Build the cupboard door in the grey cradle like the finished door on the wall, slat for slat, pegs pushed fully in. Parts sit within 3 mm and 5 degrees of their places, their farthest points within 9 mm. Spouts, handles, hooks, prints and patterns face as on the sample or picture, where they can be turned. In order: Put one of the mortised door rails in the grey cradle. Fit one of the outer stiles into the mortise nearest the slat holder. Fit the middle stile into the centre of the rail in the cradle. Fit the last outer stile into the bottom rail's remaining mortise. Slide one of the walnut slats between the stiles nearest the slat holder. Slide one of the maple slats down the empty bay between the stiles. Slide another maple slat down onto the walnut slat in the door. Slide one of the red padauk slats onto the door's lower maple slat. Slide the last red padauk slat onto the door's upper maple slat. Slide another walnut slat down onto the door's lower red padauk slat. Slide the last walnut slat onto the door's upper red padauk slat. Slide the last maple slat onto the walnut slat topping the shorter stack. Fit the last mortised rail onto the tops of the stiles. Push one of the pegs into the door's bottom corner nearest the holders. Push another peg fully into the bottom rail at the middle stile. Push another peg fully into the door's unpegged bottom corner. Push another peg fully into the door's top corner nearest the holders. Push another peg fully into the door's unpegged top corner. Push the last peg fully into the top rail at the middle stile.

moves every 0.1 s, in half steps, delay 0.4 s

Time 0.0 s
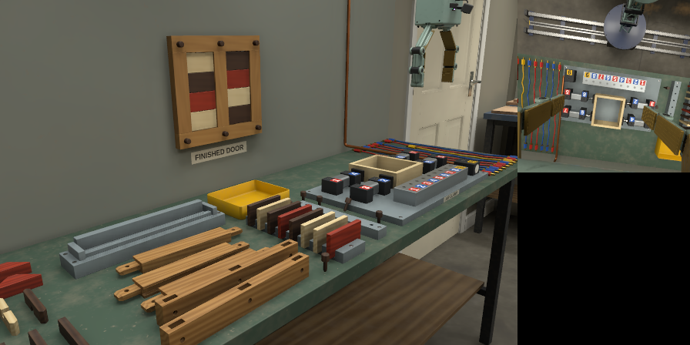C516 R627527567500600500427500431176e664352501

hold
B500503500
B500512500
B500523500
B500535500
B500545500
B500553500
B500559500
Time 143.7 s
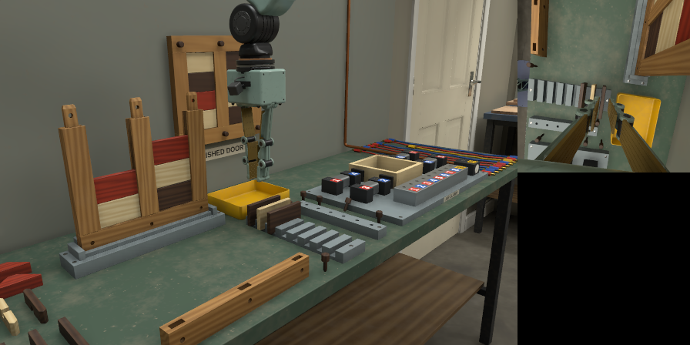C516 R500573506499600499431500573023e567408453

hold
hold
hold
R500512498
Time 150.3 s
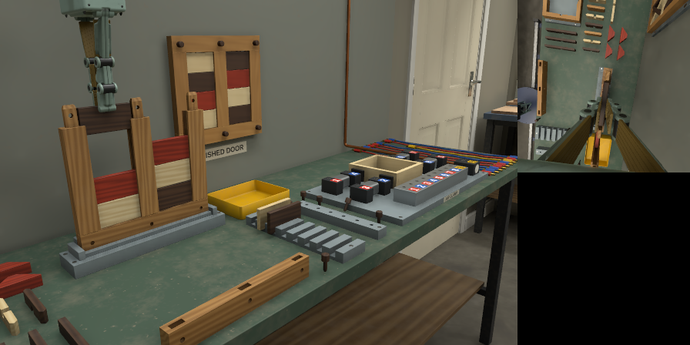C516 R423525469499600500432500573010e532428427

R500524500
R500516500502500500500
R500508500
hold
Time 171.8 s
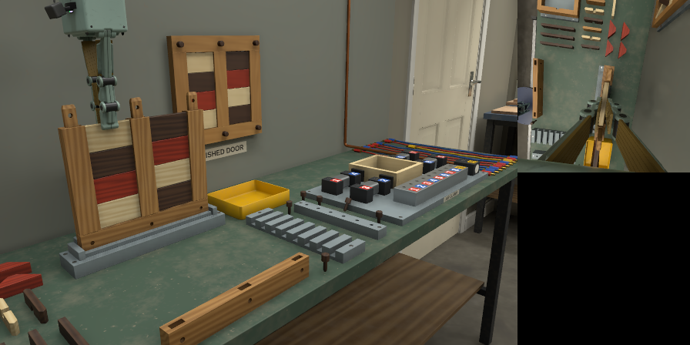C516 R423530469500600500432500573011e532429427

R500490500
R500470500
R502446502
R506426504
R517420517
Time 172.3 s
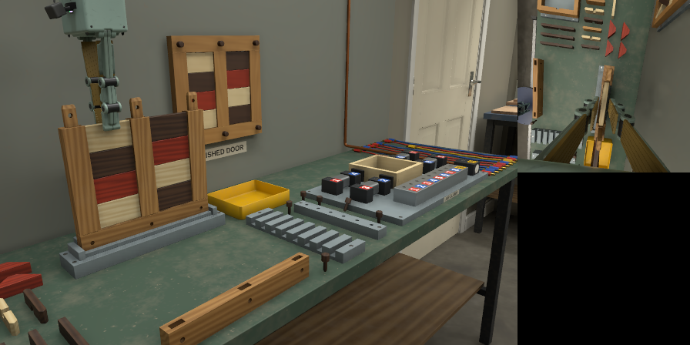C516 R423530469500600500432500573026e532428427

R538424534500498500500
R555440553500498502500
R567454563500500502500
R571472570
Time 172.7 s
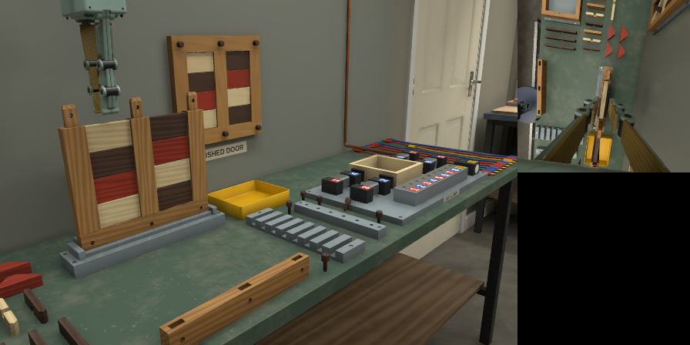C516 R424517470500600500432499573026e534425427

R575486570500500500500
R575500570
R575512570
R567528565500500496500
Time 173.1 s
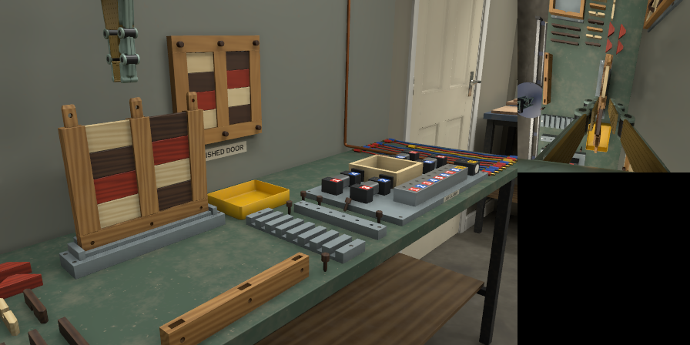C516 R436505481498600501431498573026e546414432

R561538559
R550544549500502496500
R536548534
R519542519
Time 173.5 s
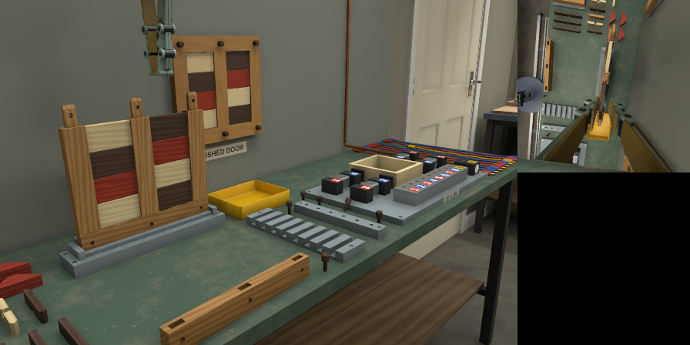C516 R451506496497600500431498572026e556408438

R508534506
R502522502
R500514500502500498500
R500506500
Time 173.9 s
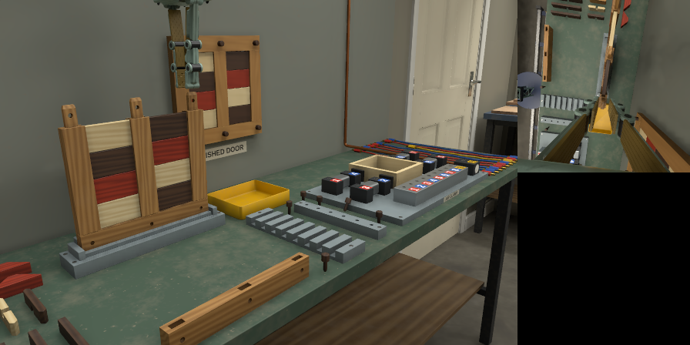C516 R461516505499600499432500573026e559408443

hold
R500500500
hold
hold
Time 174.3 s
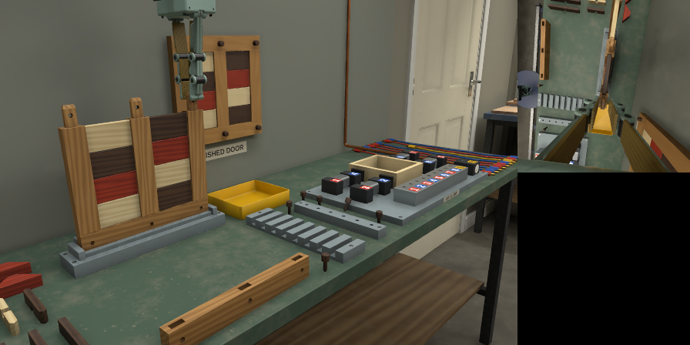C516 R461520506500600500432500573026e558409443

R500500500500500500474
hold
hold
hold
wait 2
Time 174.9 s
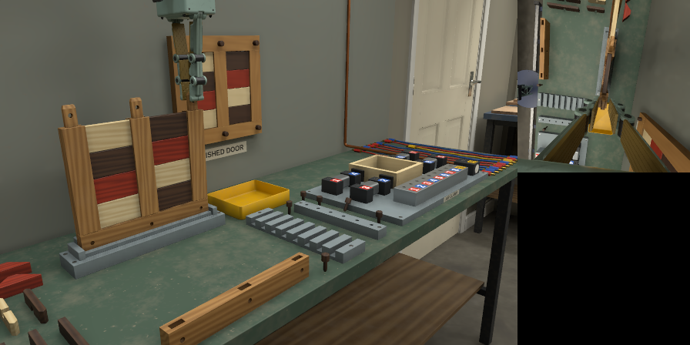C516 R461520506500600500432500573024e558409443

R498500498
R496500496
R494500496
R494500494
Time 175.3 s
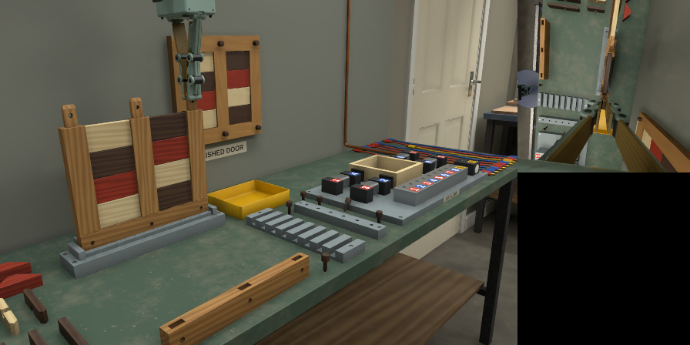C516 R461520506500600500432500573009e558409443

R494500496
hold
hold
hold
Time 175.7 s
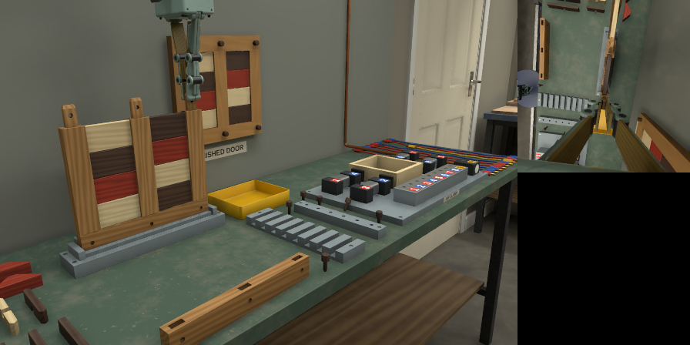C516 R460520505501600501432500573009e557409442

R500500500500500502530
hold
hold
hold
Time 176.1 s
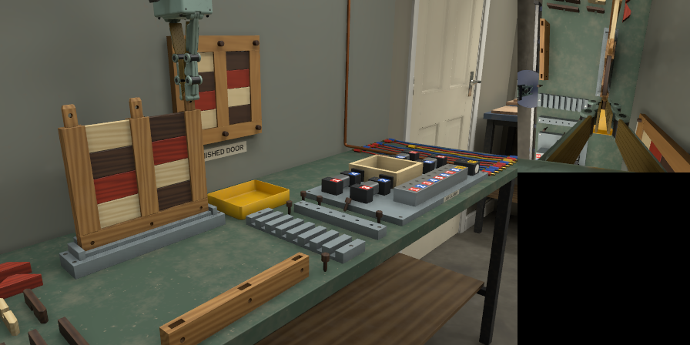C516 R460520505500600501432500573009e557409442

hold
hold
hold
hold
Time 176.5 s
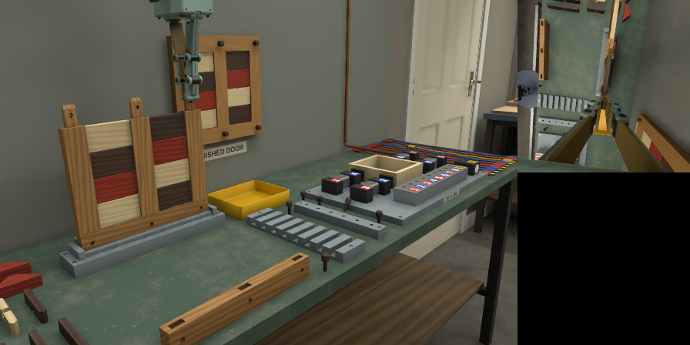C516 R460520505500600501432500573013e557409442

R500496500
R500476498
R504458494
R527452471
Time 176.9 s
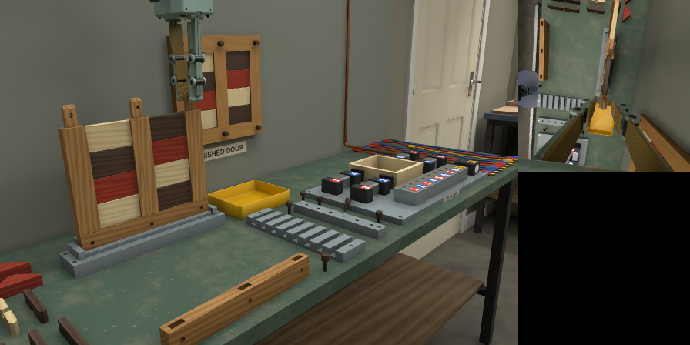C516 R460520505500600501432499573039e557409442

R551460447
R570470427
R576480420
R580490418
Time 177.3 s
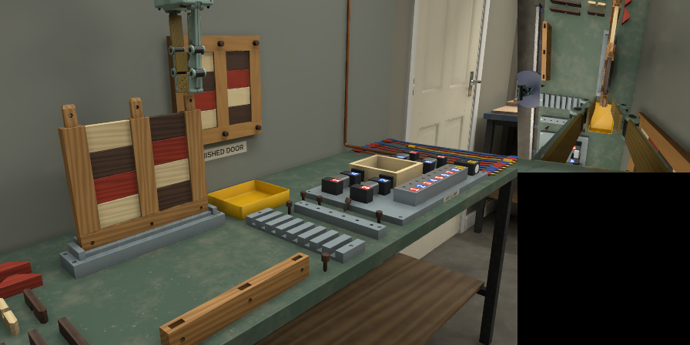C516 R462514502500600501432499573039e560405440

R580490416
R574496414
R569508411496500496500
R559526409
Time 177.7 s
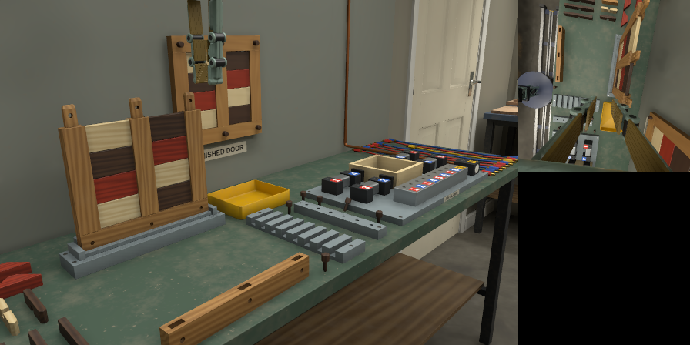C516 R478509486498600502432498573039e575388427

R549542408
R537556408
R531564409
R524570413
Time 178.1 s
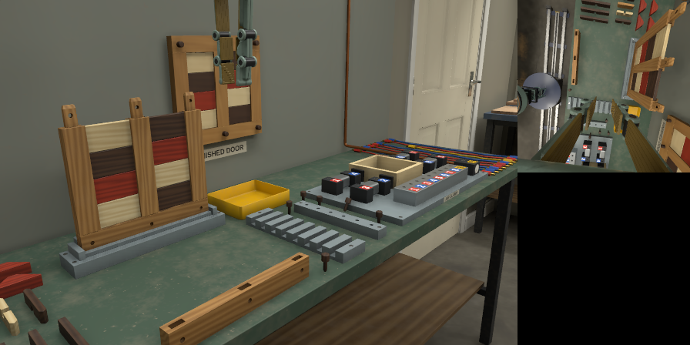C516 R493512465498600502432498573039e588377415

R522572413
R518572415
R518572415
R520572415
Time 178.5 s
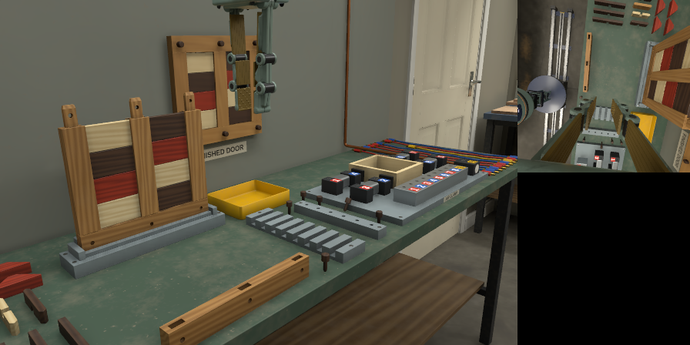C516 R499524448499600502432498573039e590375407

R520572413
R520572413496498500500
R520572415
R518574415496498500500
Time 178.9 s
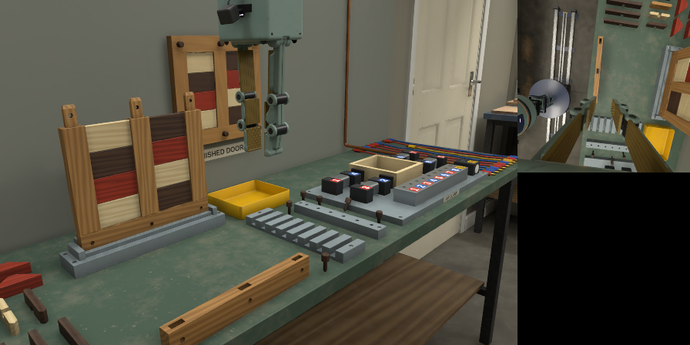C516 R503540430500600502432499573039e586375401

R514576417496496500500
R500582430
R480584453496496502500
R452564502
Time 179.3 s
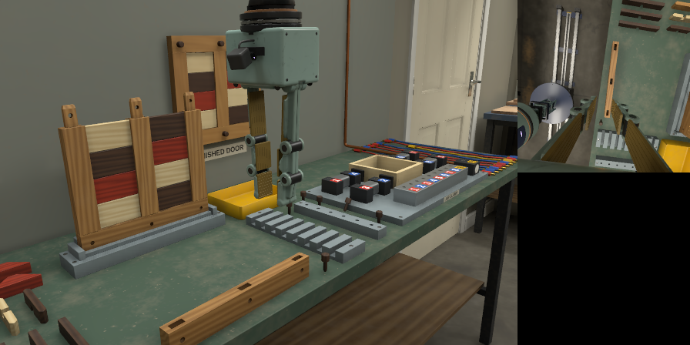C516 R508557409500600501431499572039e579378395

R432542547498498502500
R435538563
R451546550
R472542531
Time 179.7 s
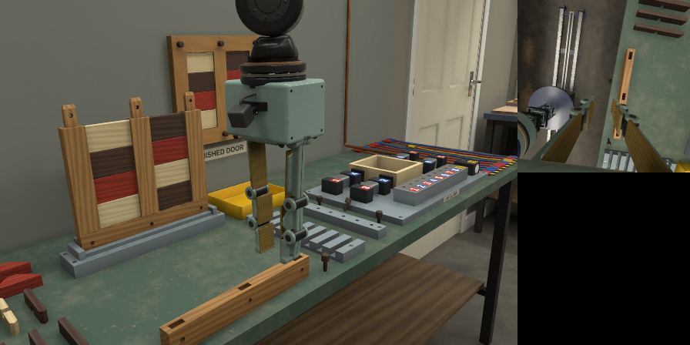C516 R504571402500600501429499570039e565387392

R487532515
R496520506
R500514502
hold
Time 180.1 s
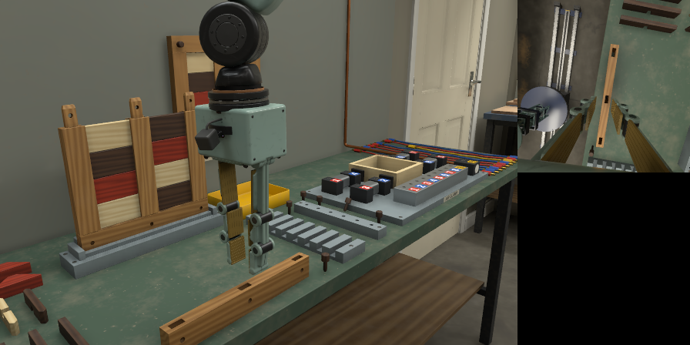C516 R493580412501600500429501570039e554396399

hold
R500500502500500500500
hold
hold
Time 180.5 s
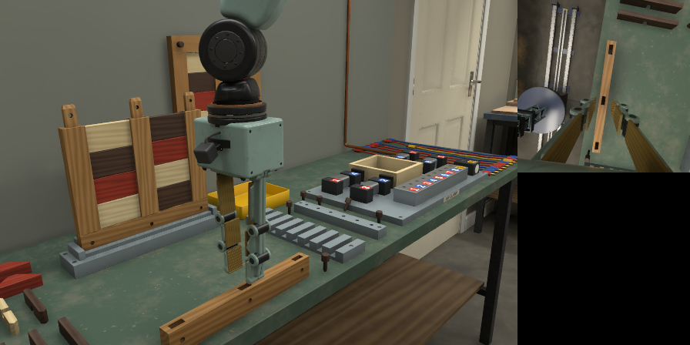C516 R493583412500600500429500570039e552398400

hold
R500516498
R502534498
R502542498
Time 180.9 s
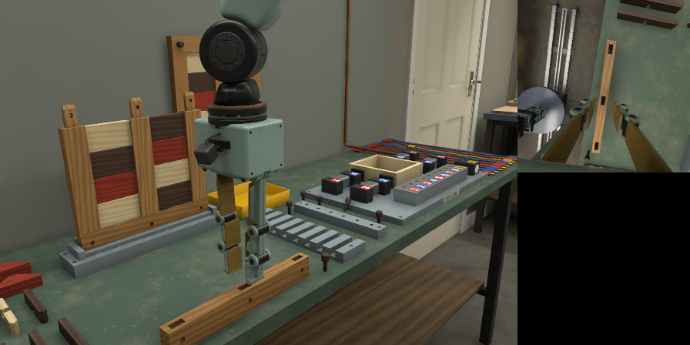C516 R493583413500600500429500570039e552398400

R500534500
R500524500
R500516500
hold
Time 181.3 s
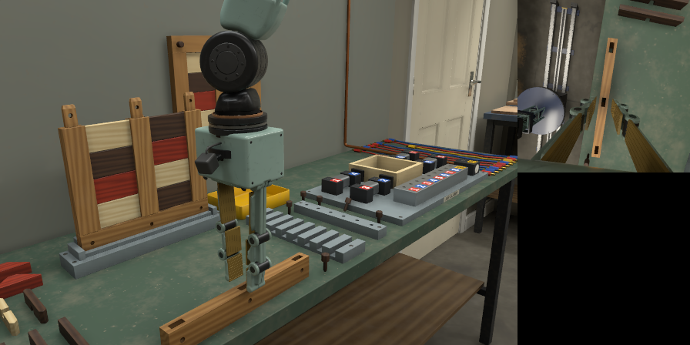C516 R493590412500600500429500570039e549401401

hold
R500500500
hold
R500502500500500500474
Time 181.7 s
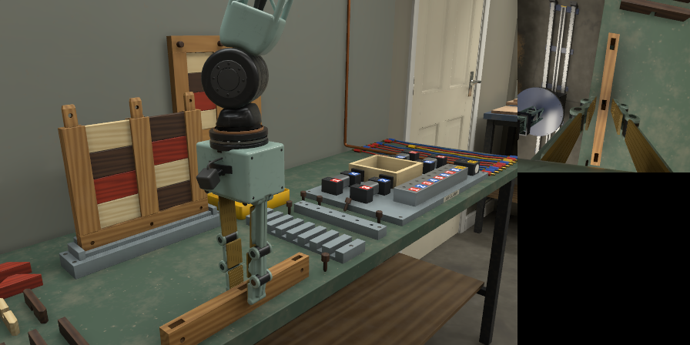C516 R493593412500600500429500570039e546403401

R500500500
hold
hold
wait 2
R500496500
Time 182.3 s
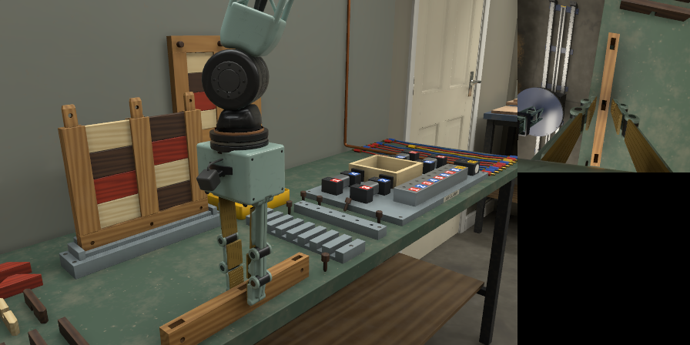C516 R493593412500600500429500570027e546403401

R500478500
R500456500
R496426504
R492406510
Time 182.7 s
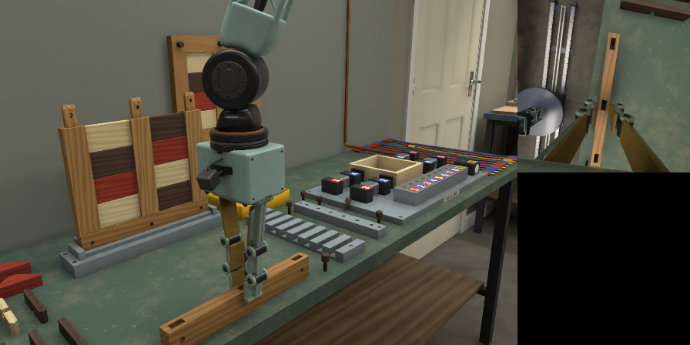C516 R493593412500600500429500570023e546403401

R485394519500502500500
R479396529
R468400538498502498500
R460408546498502498500
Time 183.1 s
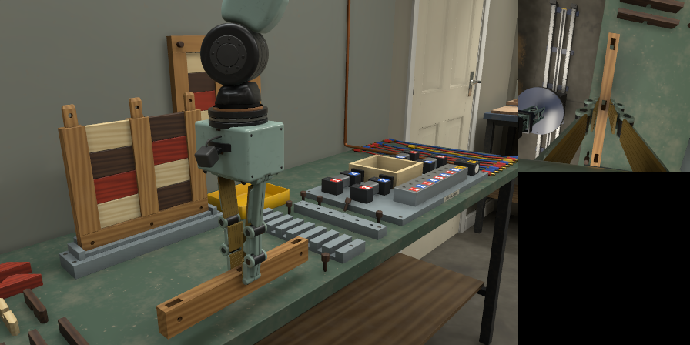C516 R492579413499600500429499570023e555395400

R453414554500502498500
R449420559502502498500
R447428563502504498500
R442434569
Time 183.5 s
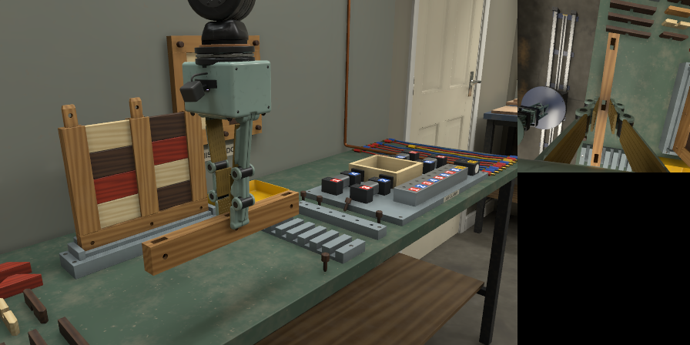C516 R486557421500600499430501571023e565388401

R440436569500502500500
R440434569
R440436571
R440436569
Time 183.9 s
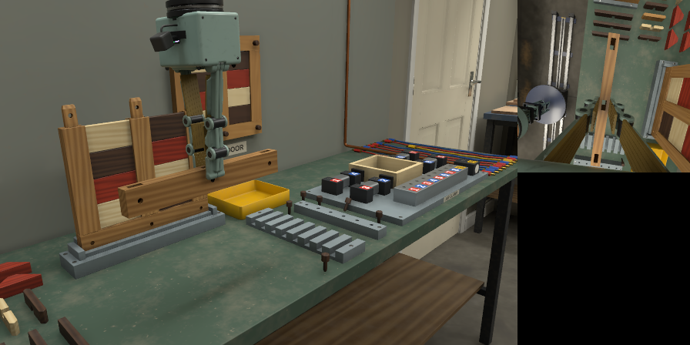C516 R475541434502600499431502573023e565389406

R440436569502502502500
R440436569
R440438571
R440438571
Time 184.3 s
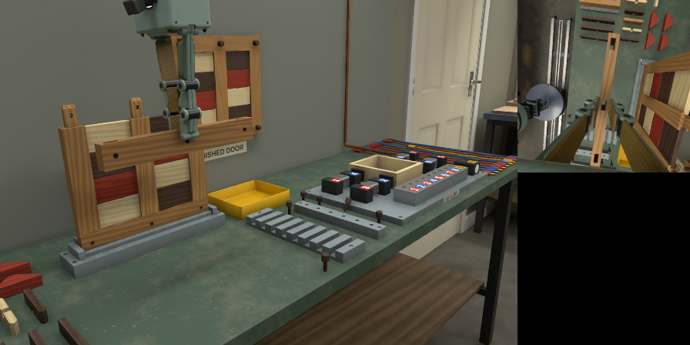C516 R461525450503600498432503573023e561393413

R438440571504500504500
R438446573
R445460565504500506500
R449474555
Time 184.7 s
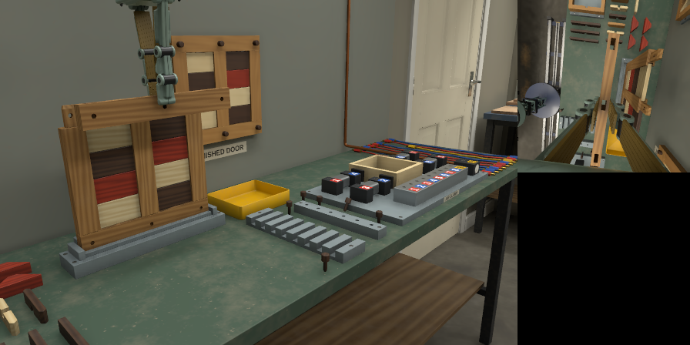C516 R449511465503600498432503573023e554401421

R464488540
R475502527
R487510515
R492508508502498502500
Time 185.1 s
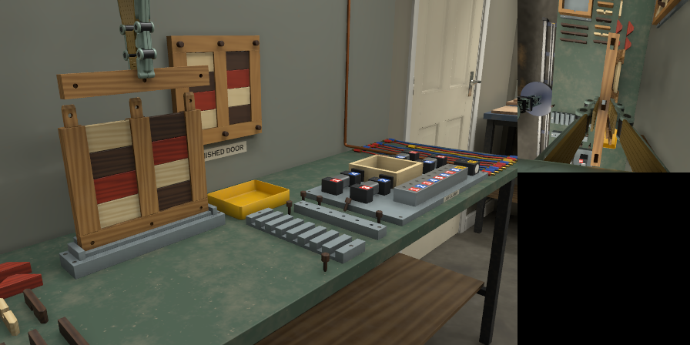C516 R439503477501600499432501573023e546413429

hold
R498500500
hold
hold
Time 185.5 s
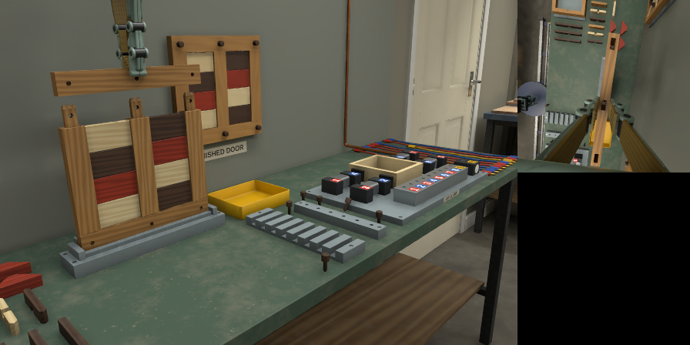C516 R436505481500600500431500573023e543417431

hold
R500506500500500502500
R498514500
R498518500
R498518500
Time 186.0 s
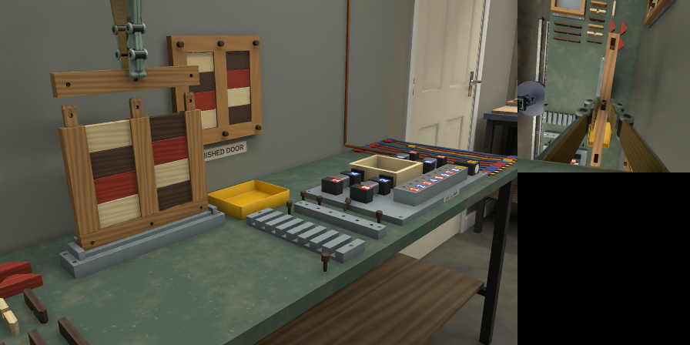C516 R436505481500600500431500573023e543417431

R500514500
R500510500
R500510498
R500512500
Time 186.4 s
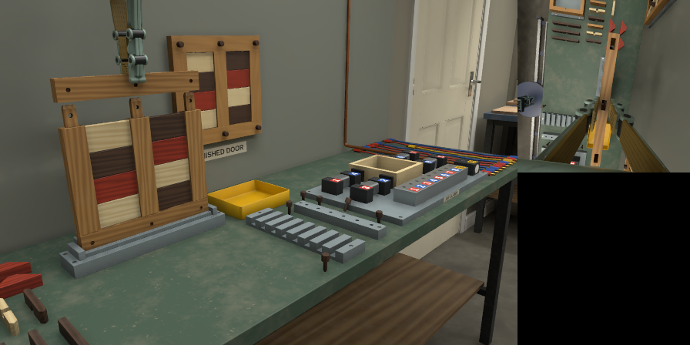C516 R435508481499600500431499573023e543417431

hold
hold
hold
R498504496500498498500
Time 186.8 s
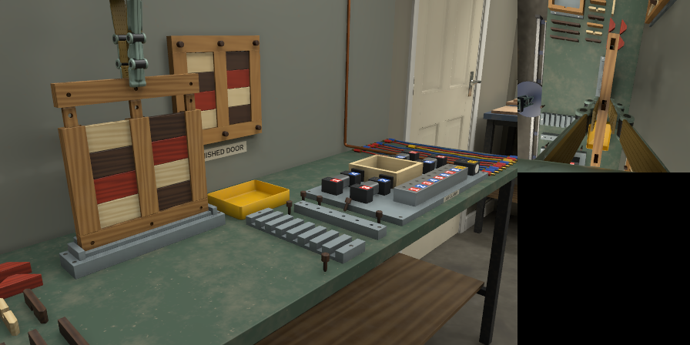C516 R435509481499600500431499573023e543417431

R498500494502494496500
R504500500502492496500
R514500509
R506502504502502498500
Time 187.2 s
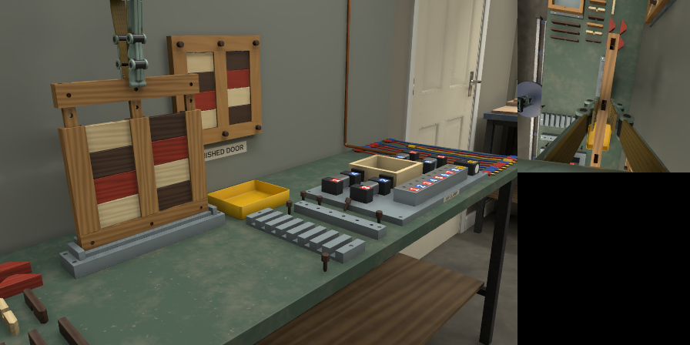C516 R435510480499600501431499572023e543417431

R492500494502508498500
R494500496502512498500
R508500506500512500500
R504500504
